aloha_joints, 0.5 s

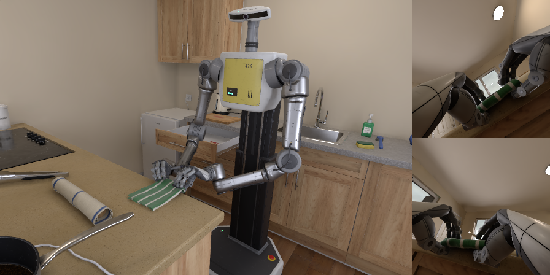R joints -3 14 -27 78 -12 39 43, 548 -86 921, 59 74 -33, 47 2 88, 24, tips 15 31 134, 25 70 136, 7 71 135, -11 71 131. L joints 10 13 -62 75 -96 -65 121, 542 -3 916, 88 -2 -47, -47 -2 -88, 24, tips 15 -30 134, 25 -70 136, 7 -71 135, -11 -71 132. Torso joints 894. Base. Camera 1180 649 1400, -75 -60 -28, -64 77 4
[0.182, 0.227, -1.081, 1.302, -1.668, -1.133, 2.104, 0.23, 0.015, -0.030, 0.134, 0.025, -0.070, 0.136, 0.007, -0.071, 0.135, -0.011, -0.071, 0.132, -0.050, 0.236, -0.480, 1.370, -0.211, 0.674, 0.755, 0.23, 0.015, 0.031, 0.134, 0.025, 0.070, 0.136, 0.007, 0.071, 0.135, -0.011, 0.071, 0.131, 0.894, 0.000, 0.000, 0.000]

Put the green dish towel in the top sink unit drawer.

[0.182, 0.229, -1.078, 1.312, -1.664, -1.130, 2.096, 0.08, 0.016, -0.041, 0.133, 0.025, -0.062, 0.134, 0.007, -0.064, 0.135, -0.011, -0.061, 0.131, -0.051, 0.235, -0.480, 1.374, -0.212, 0.670, 0.755, 0.10, 0.016, 0.039, 0.133, 0.024, 0.062, 0.134, 0.006, 0.065, 0.134, -0.011, 0.061, 0.131, 0.894, 0.000, 0.000, 0.000]
